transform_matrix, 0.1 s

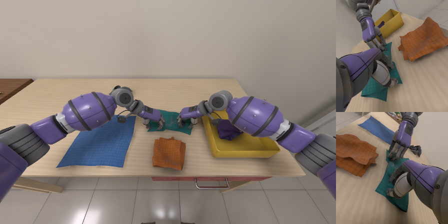R 503 -91 817, 1 1 -100, 31 95 1, 22, tips 15 30 123, 21 67 125, 4 65 125, -12 61 121. L 494 70 815, 0 0 -100, -8 100 0, 30, tips 15 -24 124, 21 -69 125, 4 -70 125, -12 -70 122. Base. Head 0 48. Camera 170 0 1292, 67 0 -74, 0 -100 0
right matrix: -0.951 0.308 0.006 0.503 0.308 0.951 0.010 -0.091 -0.002 0.011 -1.000 0.817; gripper: 0.022; thumb: 0.015 0.030 0.123; index: 0.021 0.067 0.125; middle: 0.004 0.065 0.125; ring: -0.012 0.061 0.121
left matrix: -0.997 -0.083 0.004 0.494 -0.083 0.997 -0.004 0.070 -0.004 -0.004 -1.000 0.815; gripper: 0.030; thumb: 0.015 -0.024 0.124; index: 0.021 -0.069 0.125; middle: 0.004 -0.070 0.125; ring: -0.012 -0.070 0.122
base: 0.000 0.000 0.000
head: 0.002 0.837

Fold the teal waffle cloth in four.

right matrix: -0.951 0.308 0.002 0.503 0.308 0.951 0.008 -0.092 0.001 0.008 -1.000 0.813; gripper: 0.024; thumb: 0.015 0.028 0.124; middle: 0.004 0.066 0.125
left matrix: -0.997 -0.082 0.001 0.494 -0.082 0.997 -0.002 0.071 -0.001 -0.002 -1.000 0.812; gripper: 0.032; thumb: 0.015 -0.023 0.125; middle: 0.005 -0.071 0.126; ring: -0.013 -0.070 0.122
